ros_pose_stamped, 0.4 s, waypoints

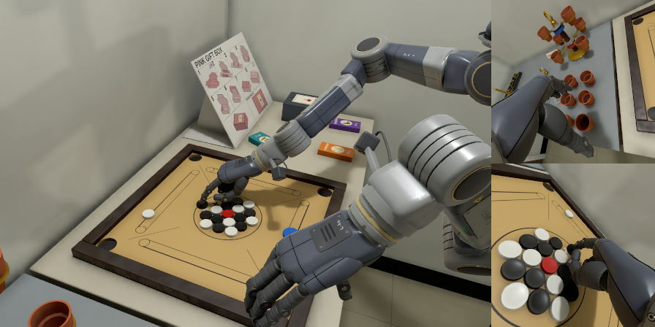R 580 -350 17, 16 -2 -99, 97 -17 16, 0, tips 33 78 95, 29 111 121, 5 41 64, -10 37 59, -22 37 54. L 540 100 227, 0 0 -100, -100 0 0, 96, tips 15 12 123, 21 -106 124, 4 -106 125, -13 -107 122, -28 -104 102. Base. Camera 670 379 614, -15 -83 -54, -99 15 5
right_pose: {position: {x: 0.5796, y: -0.3502, z: 0.0174}, orientation: {x: 0.763, y: 0.641, z: 0.054, w: 0.060}}
right_gripper: {position: 0.0000}
right_thumb: {thumb_x: 0.0327, thumb_y: 0.0781, thumb_z: 0.0947}
right_index: {index_x: 0.0287, index_y: 0.1108, index_z: 0.1209}
right_middle: {middle_x: 0.0054, middle_y: 0.0405, middle_z: 0.0641}
right_ring: {ring_x: -0.0100, ring_y: 0.0375, ring_z: 0.0590}
right_little: {little_x: -0.0221, little_y: 0.0373, little_z: 0.0544}
left_pose: {position: {x: 0.5402, y: 0.0995, z: 0.2267}, orientation: {x: -0.707, y: 0.707, z: 0.002, w: 0.000}}
left_gripper: {position: 0.0960}
left_thumb: {thumb_x: 0.0151, thumb_y: 0.0120, thumb_z: 0.1231}
left_index: {index_x: 0.0211, index_y: -0.1057, index_z: 0.1242}
left_middle: {middle_x: 0.0040, middle_y: -0.1062, middle_z: 0.1253}
left_ring: {ring_x: -0.0125, ring_y: -0.1069, ring_z: 0.1215}
left_little: {little_x: -0.0281, little_y: -0.1044, little_z: 0.1022}
base: {forward: 0.0000, left: 0.0000, turn_left: 0.000}

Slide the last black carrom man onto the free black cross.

right_pose: {position: {x: 0.5489, y: -0.3549, z: 0.0166}, orientation: {x: 0.763, y: 0.642, z: 0.051, w: 0.058}}
right_thumb: {thumb_x: 0.0327, thumb_y: 0.0788, thumb_z: 0.0943}
right_index: {index_x: 0.0285, index_y: 0.1085, index_z: 0.1217}
right_middle: {middle_x: 0.0054, middle_y: 0.0401, middle_z: 0.0648}
right_ring: {ring_x: -0.0102, ring_y: 0.0374, ring_z: 0.0587}
right_little: {little_x: -0.0216, little_y: 0.0375, little_z: 0.0548}
left_pose: {position: {x: 0.5407, y: 0.0998, z: 0.2266}, orientation: {x: -0.707, y: 0.707, z: 0.001, w: 0.000}}
